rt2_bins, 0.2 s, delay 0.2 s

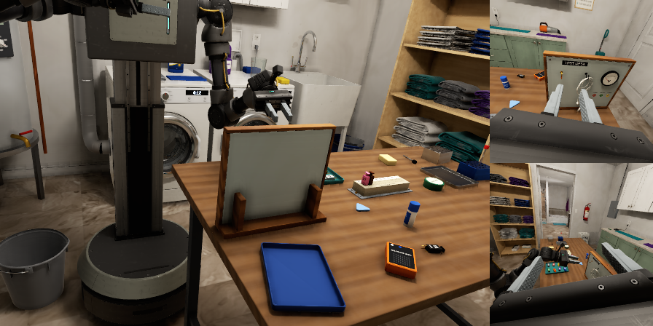R 402 15 492, 28 96 -7, 91 -24 32, 110. L 558 322 236, 96 -10 -24, -12 -99 -9, 31. Base. Camera 1404 -160 493, -84 38 -39, 37 92 11

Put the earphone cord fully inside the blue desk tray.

0 128 128 128 128 128 128 0 135 123 124 128 131 132 182 128 128 128
